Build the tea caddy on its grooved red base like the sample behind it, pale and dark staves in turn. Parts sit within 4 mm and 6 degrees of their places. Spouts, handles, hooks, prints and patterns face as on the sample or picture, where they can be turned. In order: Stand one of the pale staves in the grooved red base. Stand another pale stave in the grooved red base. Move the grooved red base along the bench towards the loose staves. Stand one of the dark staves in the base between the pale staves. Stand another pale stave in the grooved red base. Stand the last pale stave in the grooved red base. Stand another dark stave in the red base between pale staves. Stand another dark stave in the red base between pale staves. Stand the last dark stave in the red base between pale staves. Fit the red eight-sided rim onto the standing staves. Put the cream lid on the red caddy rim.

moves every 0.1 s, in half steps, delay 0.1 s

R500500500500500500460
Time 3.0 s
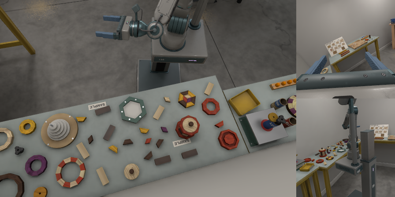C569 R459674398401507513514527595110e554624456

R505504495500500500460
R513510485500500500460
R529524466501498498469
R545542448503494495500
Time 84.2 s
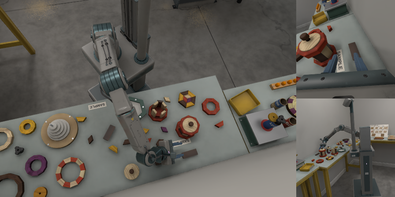C569 R559761280580556521515514402045e477684336

R518520480486494496500
R508514494
hold
hold
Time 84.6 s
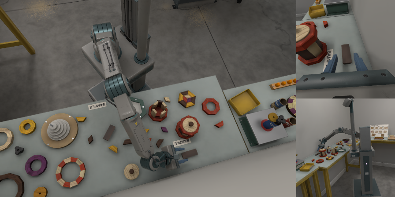C569 R563766275580556519523501403045e480692334

R500498500
hold
R502504501
R506512500499498502500
R508524500498494501500
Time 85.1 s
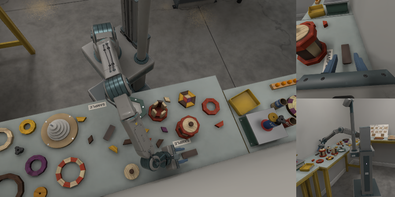C569 R563766275580556519522501403045e480692334

R510536501498490501500
R506534502
R502524501
R500512500
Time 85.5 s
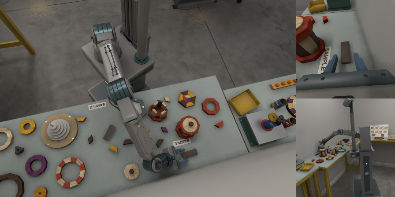C569 R565772275579558522527500404045e483699333

hold
hold
hold
hold
hold
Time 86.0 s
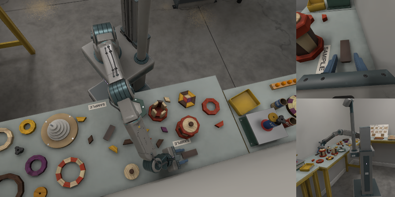C569 R565774275579557522527500404045e483700332

R500498500500500500472
hold
hold
R499500502
R498496501
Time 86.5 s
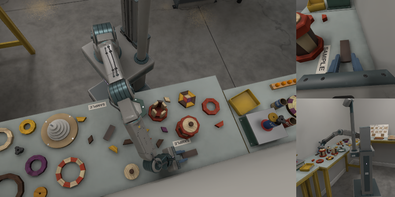C569 R565774275579557522527500404030e483700332

R498482501
R490464506501504502500
R474442518508514508500
R456430534518526517500
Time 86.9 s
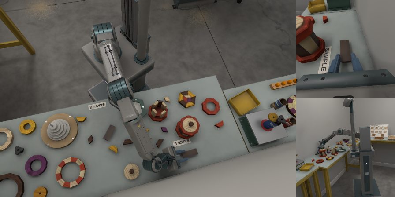C569 R564770276579558522526500404030e482696333

R442436546530542527500
R436454553540552536500
R437466556545556539500
R442474553549554542500
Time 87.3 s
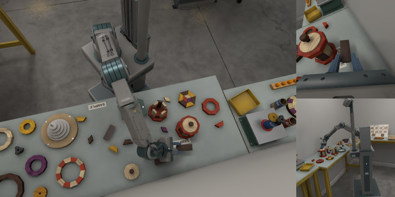C569 R553758284572568513497522402030e479670343

R447478550550550545500
R453480545550548545500
R457484542551548547500
R462486540551546549500
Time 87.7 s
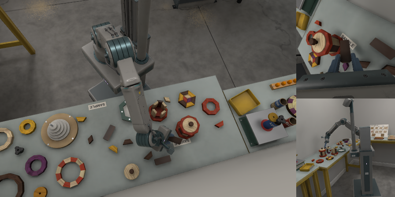C569 R542753295554583515453545424030e485657355

R467488537551544549500
R469490537550542551500
R472494536550542553500
R474496534550542553500
